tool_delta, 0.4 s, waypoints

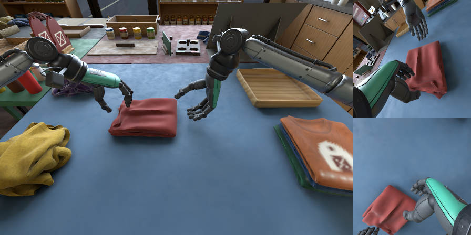R 28 312 372, -83 55 -1, 55 83 1, 60, tips 15 9 124, 21 84 125, 4 84 125, -13 85 121, -28 87 109. L -193 321 373, 5 100 1, -89 4 -45, 45, tips 15 -17 125, 21 -77 126, 4 -77 125, -12 -78 122, -27 -79 109. Base. Head 0 30. Camera 380, 0 71 70, 100 0 0

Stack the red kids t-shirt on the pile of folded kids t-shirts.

R501500507503503502501t500500500i500500500m500500500r500500500l500500500 L500499501500499499499t500500500i500501500m500500500r500500500l500499501 B500500500 E499500
